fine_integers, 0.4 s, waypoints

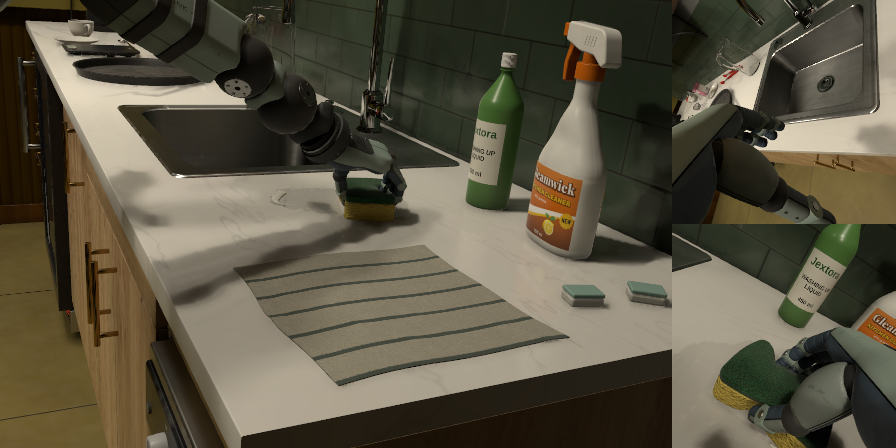R 704 -439 930, 43 4 -90, 52 -83 20, 38, tips 13 13 105, 17 64 105, 3 64 106, -11 69 102. L 560 -50 1177, 0 0 -100, -100 0 0, 81, tips 13 10 103, 18 -89 104, 3 -89 105, -11 -90 102. Camera -187 -701 1212, 89 30 -33, 35 -94 8
70383,-43931,92967,28508,8758,6577,3788,1316,1348,10486,1717,6433,10537,348,6358,10563,-1094,6863,10227,55992,-4964,117707,-22211,22214,44,8060,1260,1028,10332,1776,-8899,10427,337,-8948,10526,-1057,-9014,10208

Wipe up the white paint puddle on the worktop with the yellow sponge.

68300,-38922,92705,28588,8764,6522,2266,1262,2178,10412,1716,5968,10486,348,5927,10486,-1101,6795,10228,56016,-4971,117693,-22209,22218,21,8060,1260,1028,10332,1776,-8899,10427,337,-8948,10526,-1057,-9014,10208
